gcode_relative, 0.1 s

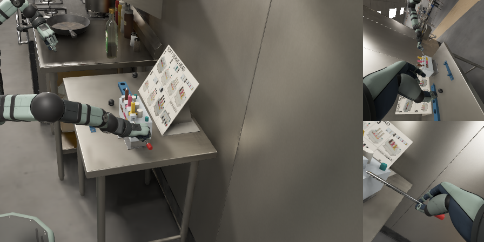R 620 -243 1007, 35 22 -91, 94 -9 34, 0, tips 12 33 104, 14 45 105, 6 37 56, -8 32 50. L 351 379 1122, 34 -16 -93, -28 92 -26, 29, tips 13 -11 104, 12 -68 106, 6 -37 62, -8 -34 55. Base. Camera 212 -1439 1954, 35 75 -56, 93 -36 10

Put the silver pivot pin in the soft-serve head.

T1 G91 G1 X-1.2 Y2.5 Z-1.5 A0.8 B0.1 C-1.3 S0.2
